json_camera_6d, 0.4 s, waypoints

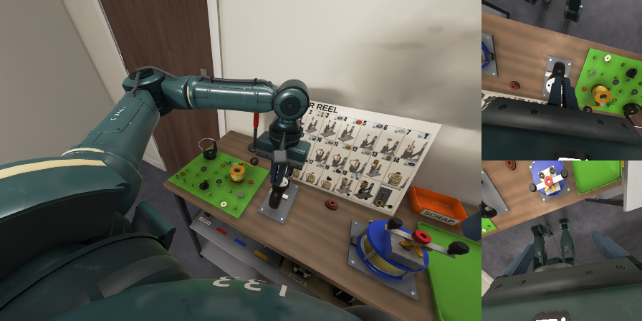R 296 92 146, 0 77 64, 80 39 -46, 110. L 94 50 440, 0 79 62, -86 -32 40, 5. Base. Head 37 40. Camera 481, 0 -77 -64
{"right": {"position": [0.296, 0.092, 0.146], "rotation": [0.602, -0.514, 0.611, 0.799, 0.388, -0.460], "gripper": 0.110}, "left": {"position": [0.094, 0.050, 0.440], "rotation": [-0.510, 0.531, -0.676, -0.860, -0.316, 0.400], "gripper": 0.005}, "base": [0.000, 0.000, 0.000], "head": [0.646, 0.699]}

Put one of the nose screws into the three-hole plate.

{"right": {"position": [0.296, 0.092, 0.145], "rotation": [0.602, -0.514, 0.611, 0.799, 0.388, -0.460], "gripper": 0.110}, "left": {"position": [0.094, 0.050, 0.440], "rotation": [-0.511, 0.531, -0.676, -0.860, -0.317, 0.401], "gripper": 0.020}, "base": [0.000, 0.000, 0.000], "head": [0.643, 0.700]}
